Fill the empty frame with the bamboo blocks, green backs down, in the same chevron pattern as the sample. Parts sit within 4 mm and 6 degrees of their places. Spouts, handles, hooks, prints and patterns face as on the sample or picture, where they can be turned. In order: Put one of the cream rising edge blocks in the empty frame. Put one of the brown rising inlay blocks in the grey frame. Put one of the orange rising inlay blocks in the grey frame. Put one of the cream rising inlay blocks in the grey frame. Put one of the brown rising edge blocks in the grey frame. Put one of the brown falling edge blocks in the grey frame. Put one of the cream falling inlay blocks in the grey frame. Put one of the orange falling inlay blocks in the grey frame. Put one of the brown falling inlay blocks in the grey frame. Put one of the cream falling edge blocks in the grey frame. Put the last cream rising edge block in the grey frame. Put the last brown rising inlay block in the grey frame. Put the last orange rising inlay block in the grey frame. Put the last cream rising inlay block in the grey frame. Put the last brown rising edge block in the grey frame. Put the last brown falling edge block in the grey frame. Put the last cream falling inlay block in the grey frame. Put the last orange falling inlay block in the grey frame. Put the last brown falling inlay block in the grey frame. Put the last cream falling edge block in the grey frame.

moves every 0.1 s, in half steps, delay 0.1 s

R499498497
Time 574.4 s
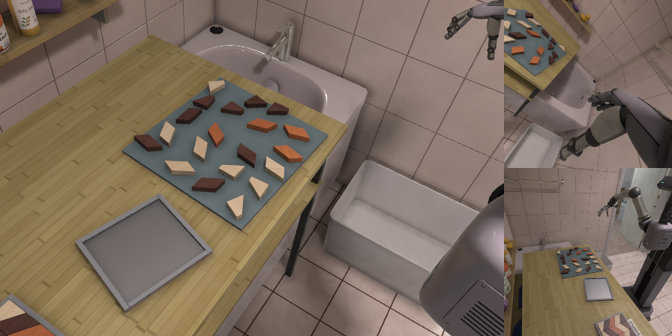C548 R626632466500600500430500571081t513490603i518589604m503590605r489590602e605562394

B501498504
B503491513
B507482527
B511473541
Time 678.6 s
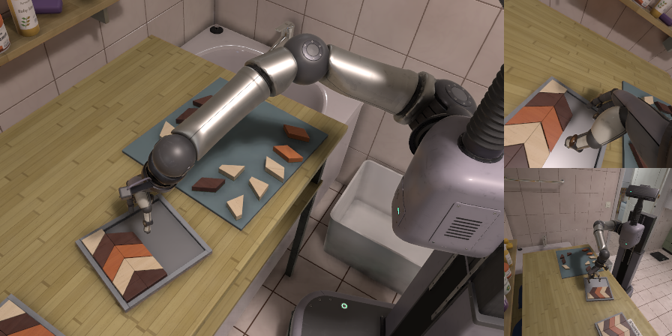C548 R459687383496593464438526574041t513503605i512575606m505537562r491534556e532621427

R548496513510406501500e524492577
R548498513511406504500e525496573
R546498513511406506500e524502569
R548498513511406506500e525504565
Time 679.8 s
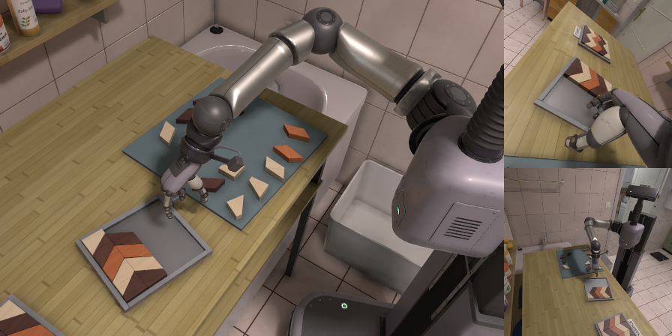C548 R482687390519598496417514446041t513503605i512575606m505537562r491534556e543625457

R550498514500406513500
R550498514498406512500
R552498515496404511500
R552500515494404511500e511540518
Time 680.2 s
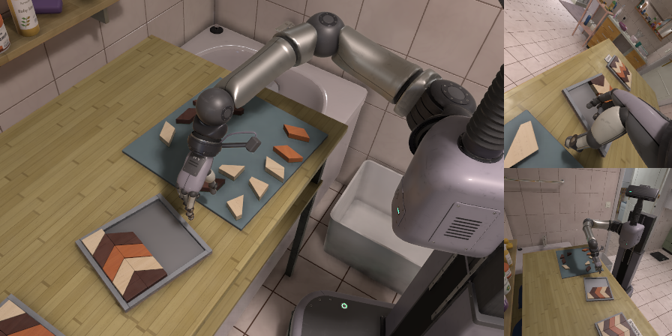C548 R490687393512599505456509411041t513503605i512575606m505537562r491534556e547631463

R552500515493404510500e506540513
R551502517491406510500
R549504516491408508500
R548512515491412508500
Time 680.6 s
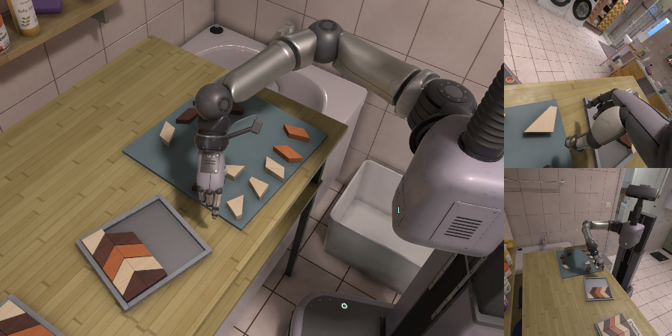C548 R497687396504600504504504400041t513503605i512575606m505537562r491534556e548637465

R542518514492420506500
R536524512492434504500
R527526509493446502500e492526491
R522526505496462501500
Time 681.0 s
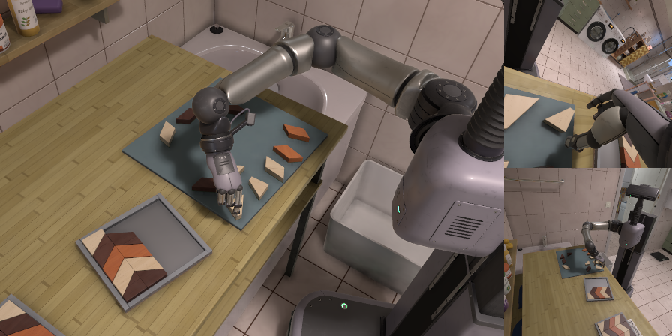C548 R503690398501600502538501407041t513503605i512575606m505537562r491534556e547639464

R514522502497474501500
R508516501
hold
hold
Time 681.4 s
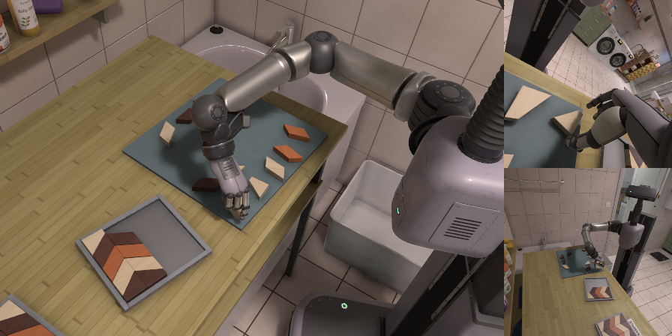C548 R505693399500600500551500414041t513503605i512575606m505537562r491534556e547642464

hold
hold
R503508499t500502500i500498500
R502518501500498500500t500503500i500497500
R502522501
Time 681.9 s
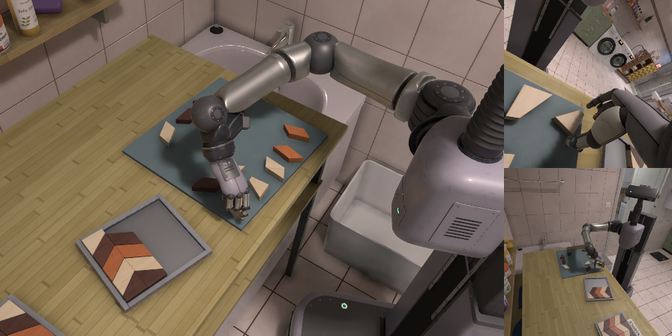C548 R505694399500600500551500414040t513504605i512574606m505537562r491534556e547642464

R500520500t500503500i500497500
Ri500497500
Rt500502500i500497500
Rt500502500i500496500
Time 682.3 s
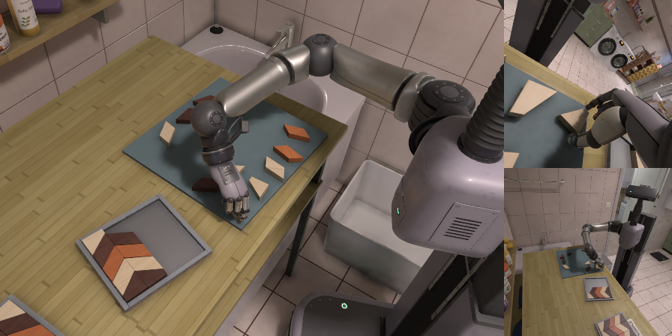C548 R505697399500600500552500414034t513507605i512570606m505537562r491534556e546644463

Rt500503500i500496500
Ri500496500
Rt500503500i500495500
R503488499t500504500i500495500
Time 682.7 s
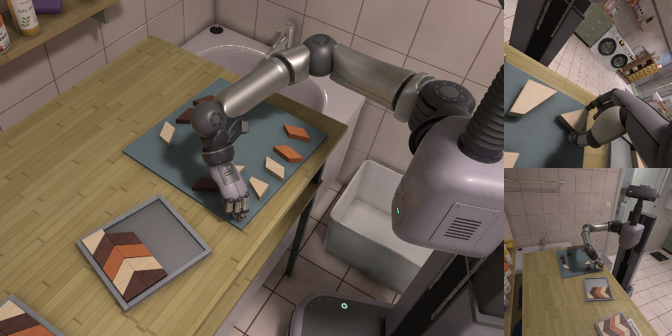C548 R505697399500600500552500414030t513509605i512566606m505537562r491534556e546644463

R501476498i500494500
R499462497500502500500t500502499i501496499
R493454496500506500500t500507499i501492498m500500499r500500498
R479454493500514500500t500512499i501489498m500500497
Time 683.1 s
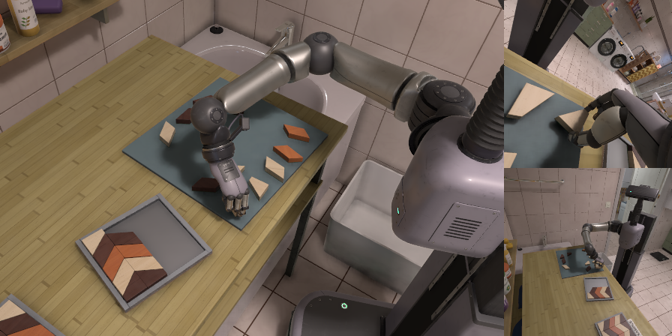C548 R505694399500600500551500414028t513510605i513563605m505537562r491534556e547643464

R465458491498524499500r500500497
R445468487495538496500t501513498i501489498m500500497
R428480483492550498500i501488498m500500497r500500498
R410490479490562497500r500500498
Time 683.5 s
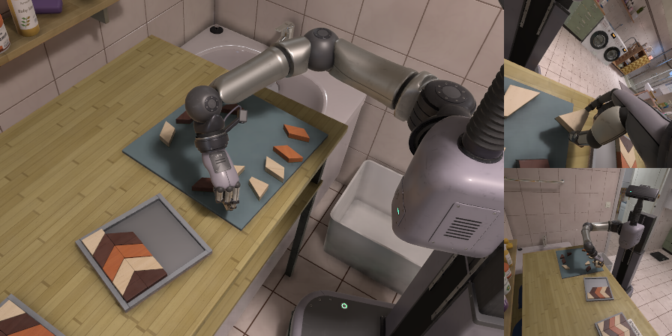C548 R499688398501600498540498408026t513511604i513563605m505537559r491534552e546640463

R397494475490570499500t501512499m500500497r500500498
R388498475490576499500
R385498473489578501500m500500498r500501498
R385498473489580503500m500500498r500501498
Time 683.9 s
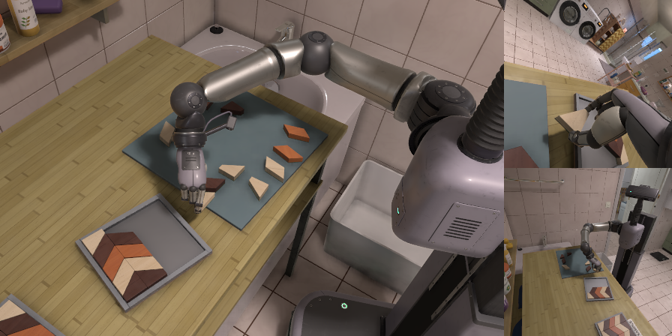C548 R481687394501600492499492400026t513511605i512563605m505537555r491534550e542639458

R385498473489580503500
R385498473490580505500m500501498r500501498
R387498474490580505500e474504458
R393500474491576508500e475502454
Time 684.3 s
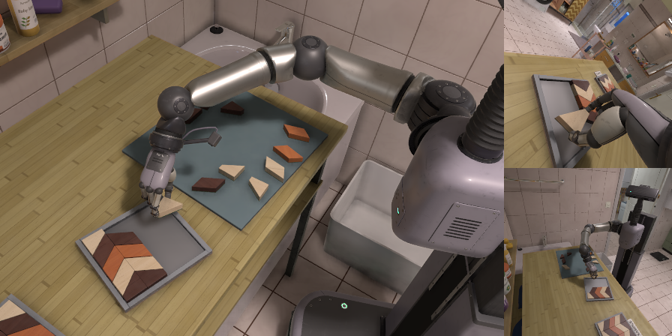C548 R466687390496599488464487408027t513511605i512563605m505538553r491535548e539639453

R405502476491568508500e474504452
R421510479493556508500
R437518482496544507500
R454522487498532506500
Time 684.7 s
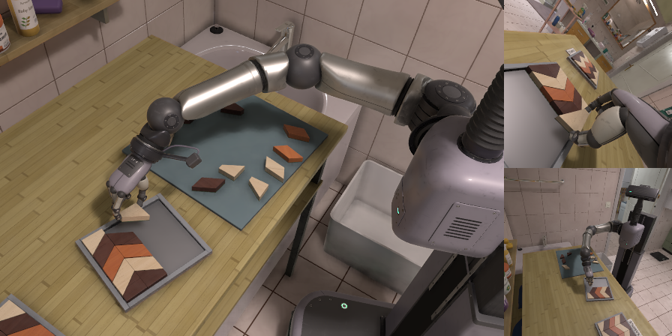C548 R451688387489598486435482426027t513511605i512563605m505538553r491535547e535639446

R469520492499522504500
hold
hold
R499502497
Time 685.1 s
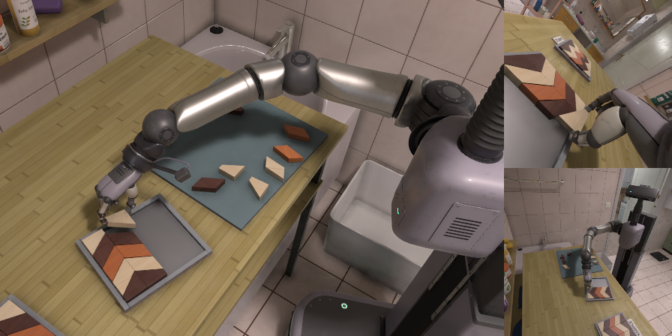C548 R446691386486598487427481435027t513511605i512563605m505538553r491535547e533640441

hold
hold
hold
R501498498496500501500
R499500497492498499500
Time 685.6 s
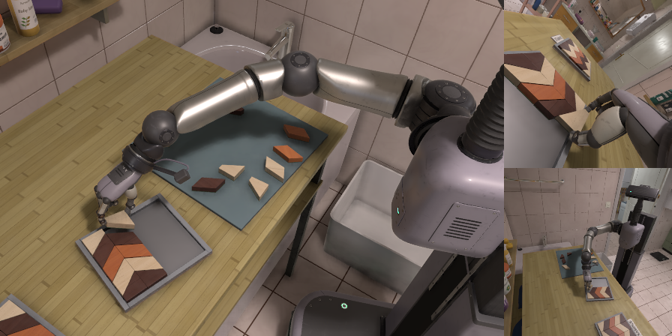C548 R446692386485598487427480435027t513511605i512563605m505538553r491535547e533640441

R496510499
R498522499494498498500
R501528498
R501524496
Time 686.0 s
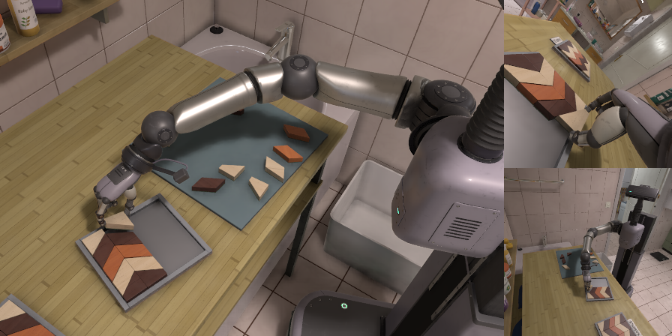C548 R445693386486598483427478435027t513511605i512563605m505538553r491535547e533642440

R502516494
R502508494
R499504496
R495502496
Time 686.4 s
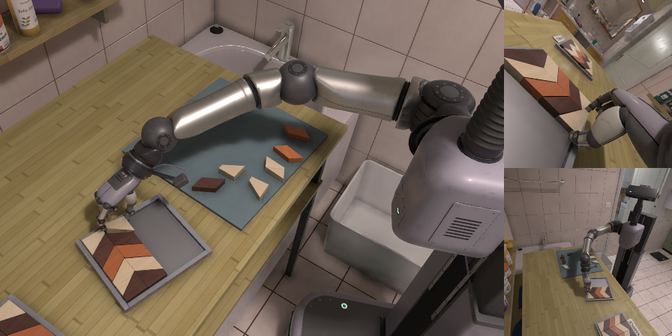C548 R445696385486598483427478435027t513511605i512563605m505538553r491535547e533645439

hold
R497500497
hold
hold
